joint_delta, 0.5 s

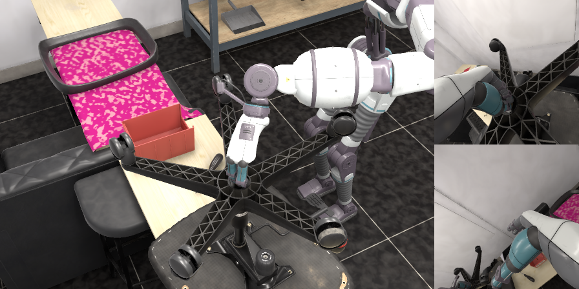R joints 81 62 -21 137 -107 82 -50, 548 -176 730, 40 85 -33, 83 -49 -25, 119, tips 21 -14 152, 30 130 154, 6 130 155. L joints 123 60 -108 90 61 -80 83, 796 513 420, 3 1 -100, -64 -77 -3, 0, tips 21 -52 153, 34 -65 155, 8 -64 154. Torso joints 531. Camera 1181 1247 1388, -28 -64 -72, -90 43 -3

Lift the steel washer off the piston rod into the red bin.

R501500500500500501500500t500500500 L499493504480525491475500t501497499i500503499m500501500
